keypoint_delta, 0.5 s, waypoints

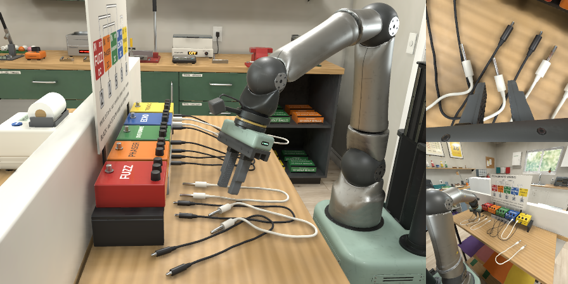R 42 346 683, -29 94 -18, -54 0 84, 27. Camera 409, 1 35 94, 100 -3 0

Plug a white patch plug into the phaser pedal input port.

R490544508508500500507500479
